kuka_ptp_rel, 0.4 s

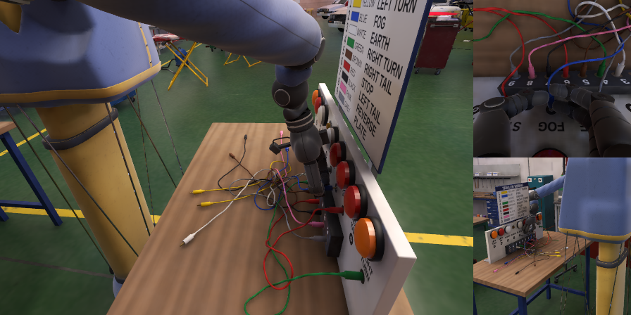R joints 86 50 -109 114 -63 -29 66, 732 -275 127, 33 -3 -94, 9 100 0, 2, tips 0 -17 160, 15 4 161, -15 12 161. Torso joints 893. Base. Camera 624 -799 538, -16 83 -53, 99 16 -6

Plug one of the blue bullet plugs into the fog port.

PTP_REL {A1 0.00, A2 -0.04, A3 0.02, A4 -0.06, A5 -0.01, A6 0.03, A7 -0.01}
GRIP(0.3)
SET_thumb({thumb_x 0.0, thumb_y 3.4, thumb_z -2.2})
SET_index({index_x 0.0, index_y -3.2, index_z -2.0})
SET_middle({middle_x 0.0, middle_y -2.5, middle_z -2.2})
